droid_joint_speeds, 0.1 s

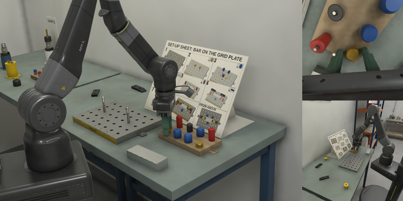R joints -18 40 103 0 37 48, 475 65 895, 0 0 -100, -50 -87 0, 40. Torso joints 494. Camera 66 -1233 1547, 25 90 -37, 95 -29 -7

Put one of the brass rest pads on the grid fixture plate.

[0.00, 0.00, 0.00, 0.00, 0.00, 0.00, 1.00, 0.000]
